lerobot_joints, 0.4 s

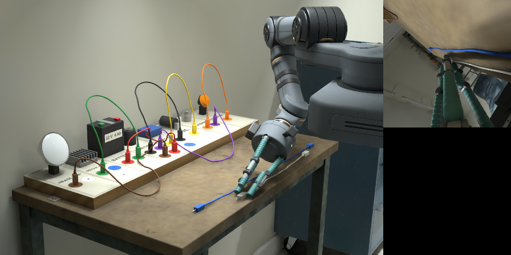R joints 23 31 92 132 64 44 -152, 320 83 23, 9 89 -45, -4 -45 -89, 23. Torso joints 877. Base. Camera -179 1340 585, 44 -85 -29, -89 -46 1
{"j1.pos": 22.8, "j2.pos": 31.0, "j3.pos": 92.2, "j4.pos": 132.3, "j5.pos": 64.4, "j6.pos": 44.5, "j7.pos": -151.5, "grip.pos": 18, "t1.pos": 876.6, "forward.pos": 0.0, "left.pos": 0.0, "turn_left.pos": 0.0}

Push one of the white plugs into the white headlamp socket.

{"j1.pos": 22.2, "j2.pos": 31.2, "j3.pos": 93.0, "j4.pos": 131.6, "j5.pos": 64.7, "j6.pos": 44.7, "j7.pos": -151.7, "grip.pos": 0, "t1.pos": 876.5, "forward.pos": 0.0, "left.pos": -0.1, "turn_left.pos": 0.0}
